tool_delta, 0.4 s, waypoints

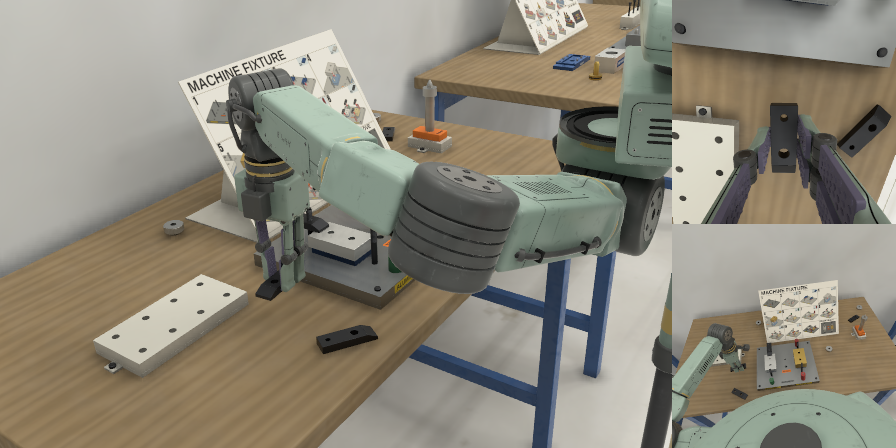R -107 508 865, 0 100 0, 86 0 -51, 26. Base. Camera 581, -3 45 89, 100 6 0

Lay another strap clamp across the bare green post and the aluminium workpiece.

R551529471500500566493 B500500500
